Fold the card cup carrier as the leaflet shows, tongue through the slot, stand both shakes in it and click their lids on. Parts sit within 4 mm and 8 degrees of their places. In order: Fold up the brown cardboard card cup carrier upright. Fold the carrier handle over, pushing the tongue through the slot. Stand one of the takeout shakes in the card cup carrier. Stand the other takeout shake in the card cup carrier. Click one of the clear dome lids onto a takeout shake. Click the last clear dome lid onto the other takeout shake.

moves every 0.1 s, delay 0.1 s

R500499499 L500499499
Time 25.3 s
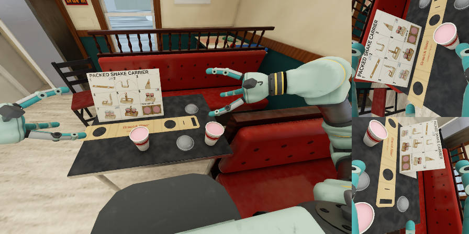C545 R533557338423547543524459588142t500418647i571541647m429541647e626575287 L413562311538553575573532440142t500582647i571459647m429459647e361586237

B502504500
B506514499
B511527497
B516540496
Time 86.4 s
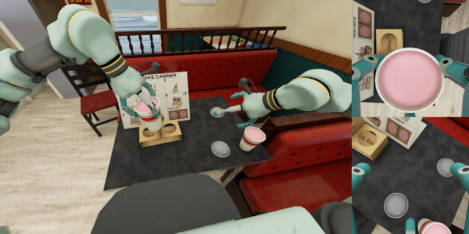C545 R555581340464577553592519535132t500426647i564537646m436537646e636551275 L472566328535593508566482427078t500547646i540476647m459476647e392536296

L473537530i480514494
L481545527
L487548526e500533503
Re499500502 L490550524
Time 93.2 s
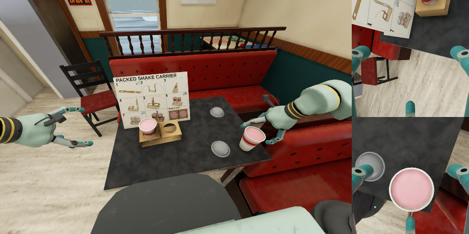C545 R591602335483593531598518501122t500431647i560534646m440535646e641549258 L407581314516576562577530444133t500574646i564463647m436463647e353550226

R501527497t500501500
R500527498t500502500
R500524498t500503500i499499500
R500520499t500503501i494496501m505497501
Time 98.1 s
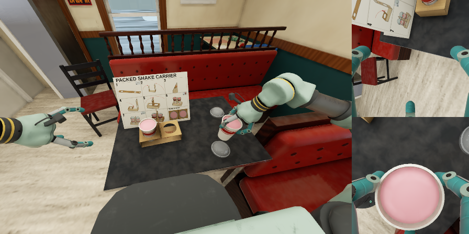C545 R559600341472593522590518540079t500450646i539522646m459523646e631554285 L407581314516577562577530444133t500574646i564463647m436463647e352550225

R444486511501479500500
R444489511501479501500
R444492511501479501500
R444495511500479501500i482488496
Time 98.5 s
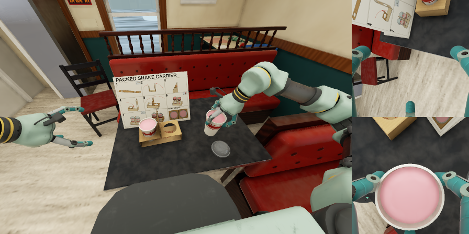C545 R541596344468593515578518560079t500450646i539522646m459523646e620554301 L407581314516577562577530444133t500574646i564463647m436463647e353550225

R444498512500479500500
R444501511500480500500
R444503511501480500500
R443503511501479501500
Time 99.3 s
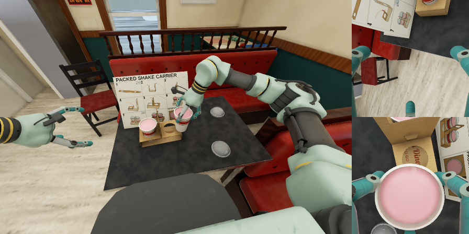C545 R504598352464593498542518589079t500450646i539522646m459523646e588554324 L407581314516577562577530444133t500574646i564463647m436463647e353550225

R463501507501486500500
R478500504
hold
R499497499500499501500i482488495m519488496
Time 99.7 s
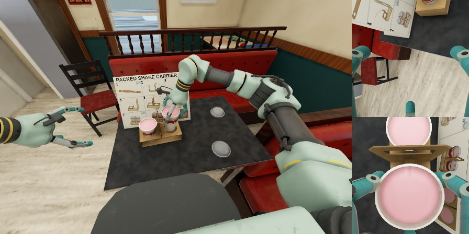C545 R491599354465594492527518595079t500450646i540522646m459523646e574553329 L407581314516577562577530444133t500574646i564463647m436463647e353550225

hold
hold
hold
hold
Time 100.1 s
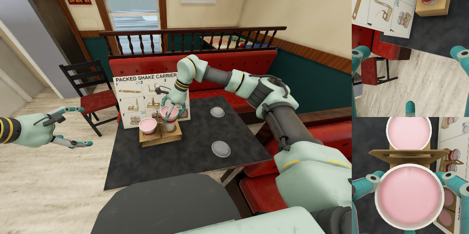C545 R489599355465593491525518595079t500450646i539522646m459522647e573553330 L407581314516576562577530444133t500574646i564463647m436463647e353550225

hold
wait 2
R502500498501500497500
R502504498502500495500 L501498499
R501513498502500494500
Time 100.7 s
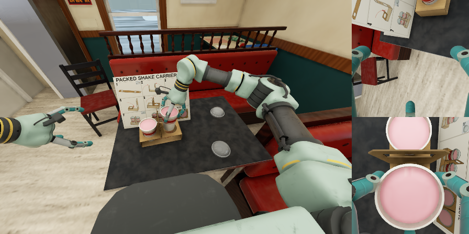C545 R489599355466594492525517595079t500450646i539522646m459522647e573553330 L407581314516576562577530444133t500574646i564463647m436463647e353550225

R501522498502500495500
R501528498
R502530498
R502525499
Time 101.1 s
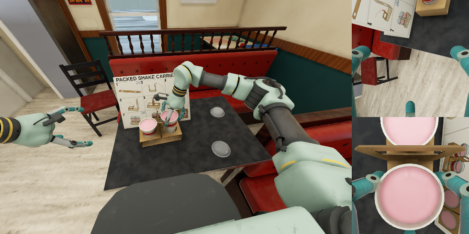C545 R489607354471596494526514596079t500450646i539522646m459522647e571555330 L407581314516576562577530444133t500574646i564463647m436463647e353550225

R502519499
R501511499
R501507499
R501503499
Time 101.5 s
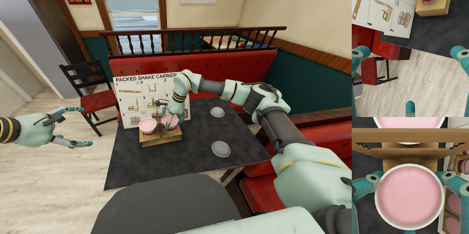C545 R489614354471596494526514596079t500450646i539522646m459522647e571559330 L407581314516576562577530444133t500574646i564463647m436463647e353550225

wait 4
R501499499t500509499i487491497m514491497
Rt500503500i495497499m505497499
Rt500499500i501500500m499500500
Rt500498500i502501500m498501500
Rt500497500i503502500m497502500
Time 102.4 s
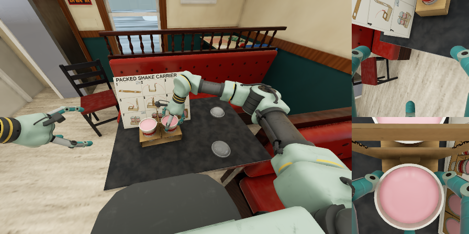C545 R489615354471596494526514596082t500448646i541522646m457523647e571560330 L407581314516576562577530444133t500574646i564463647m436463647e353550225

Rt500496500i503502500m497502500
Rt500488500i512508500m490507500
Rt500491500
Rt500495500m493506500
Ri504503500
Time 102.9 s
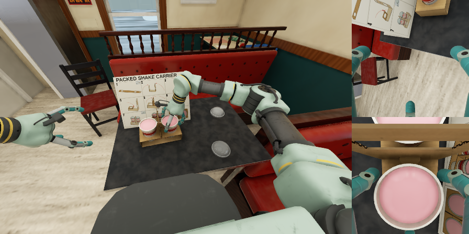C545 R489615354471596494526514596102t500438646i550528647m449528647e571560330 L407581314516576562577530444133t500574646i564463647m436463647e353550225

hold
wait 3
R502492499t500493500i506504500m493504500
R502483499t500488500i510506500m489506500
R505468500
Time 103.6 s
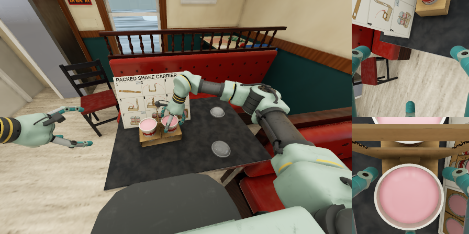C545 R489615354471596494526514596110t500437646i555531647m446531647e571560330 L407581314516576562577530444133t500574646i564463647m436463647e353550225

R511458500501500500500
R526457497504502500500e523479494
R543461493508503500500
R558470490511505501500
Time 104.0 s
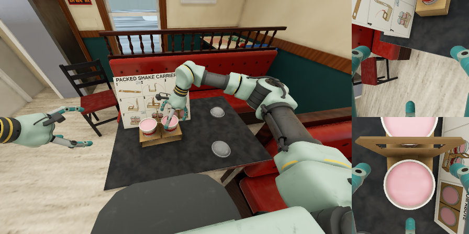C545 R492603355471596495526513596131t500426646i563537647m436537647e574553329 L407581314516576562577530444133t500574646i564463647m436463647e353550225

R566477487513505501500
R570482486514506501500
R570484485515506501500
R570484485515506501500
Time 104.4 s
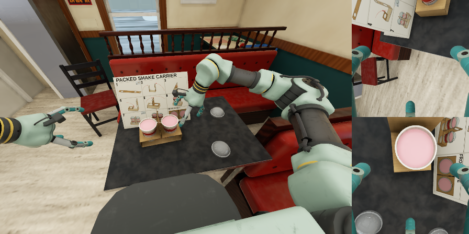C545 R512595352470595510532500595132t500426646i563537647m436537647e595550321 L407581314516576562577530444133t500574646i564463647m436463647e353550225

R570484484515506501500
R570484484515506501500
R570484485515506501500
R570484485515506501500
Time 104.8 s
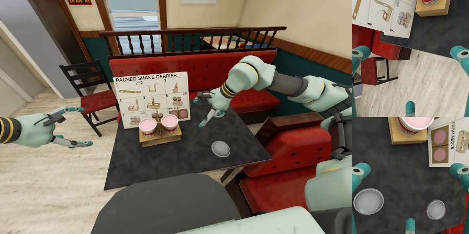C545 R535590348470591529538484591132t500426646i563537647m436537647e617549305 L407581314516576562577530444133t500574646i564463647m436463647e353550225

R570484485515507501500
R570484485515507501500
R568484485515506501500
R558487487513505500500
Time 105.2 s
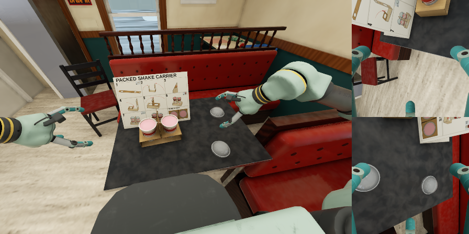C545 R558585344471584546545469584132t500426646i563537647m436537647e633549281 L407581314516576562577530444133t500574646i564463647m436463647e353550225

R546489489510504500500
R528493494506503500500
hold
hold
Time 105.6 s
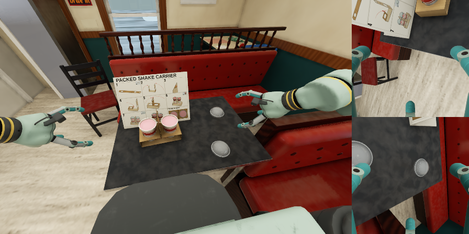C545 R574581342474577558549459577132t500426646i563537647m436537647e640549261 L407581315516576562577530444133t500574646i564463647m436463647e352550226

hold
hold
hold
hold
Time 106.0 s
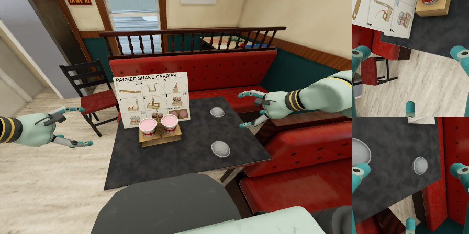C545 R575581341474577558550459576132t500426646i563537647m436537647e641549259 L407581315516577562577530444133t500574646i564463647m436463647e353550226

hold
R499499499
hold
hold
